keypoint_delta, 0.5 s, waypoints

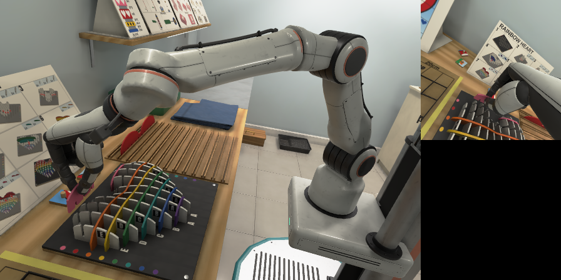R -234 362 434, -8 100 2, -96 -9 27, 0, tips 22 56 176, 23 76 178, 9 65 90, -14 61 80, -31 60 73. Base. Camera 1302, 5 46 89, 99 -12 0

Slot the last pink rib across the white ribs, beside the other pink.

R501512500507500497507501497t502512496i502488495m500500500r500500500l501500500 B500500500
